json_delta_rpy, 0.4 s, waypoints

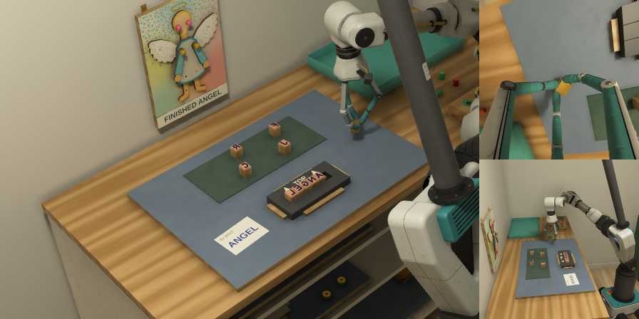R 516 -283 77, -9 -6 -99, 81 58 -11, 15, tips 0 -8 195, 17 4 198, -17 4 198. Base. Camera -431 1084 1279, 56 -55 -62, -75 -66 -9

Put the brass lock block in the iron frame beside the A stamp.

{"arm": {"position": {"x": -6.2, "y": 38.7, "z": 16.0}, "rotation": {"roll": 2.3, "pitch": 0.2, "yaw": 9.9}, "grip": 0.00, "thumb": {"thumb_x": 0.0, "thumb_y": 0.7, "thumb_z": -0.6}, "index": {"index_x": -16.0, "index_y": -3.8, "index_z": -5.3}, "middle": {"middle_x": 16.1, "middle_y": -3.6, "middle_z": -5.2}}, "base": {"forward": -0.1, "left": 0.0, "turn_left": 0.0}}
